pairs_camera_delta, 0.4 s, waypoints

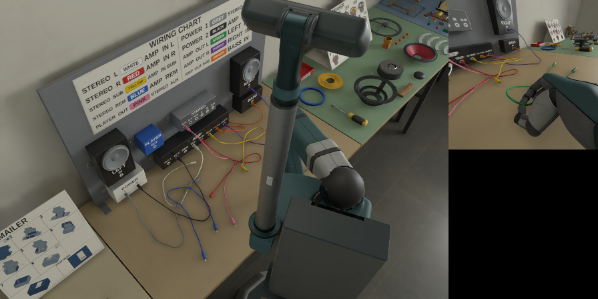R 175 178 1547, -64 25 72, 39 -70 59, 0, tips 18 36 106, 20 48 107, 6 45 63. Base. Camera 1326, 0 -64 -77

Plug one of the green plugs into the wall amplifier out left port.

position x=+2 y=+13 z=+13 rotation rx=+0.7 ry=-0.2 rz=+0.2 grip=+1 thumb thumb_x=+0 thumb_y=+2 thumb_z=-1 index index_x=+0 index_y=+0 index_z=-2 middle middle_x=+0 middle_y=+0 middle_z=+2 | base forward=+0 left=+0 turn_left=+0.0
